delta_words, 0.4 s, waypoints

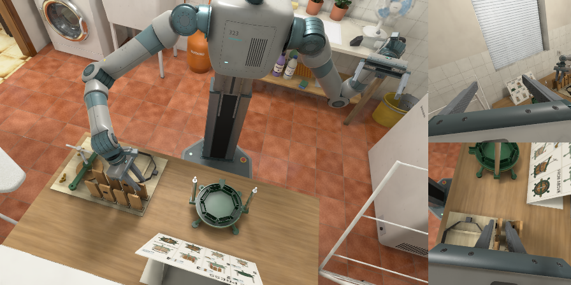R -204 1004 514, 36 93 -10, -26 0 -97, 34. L 604 542 678, -54 7 -84, -82 16 55, 128. Base. Camera 1148, 8 80 60, 99 -11 0

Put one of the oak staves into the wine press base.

R down 14 tipaway 0 L right 0 tipaway 0 B500500500
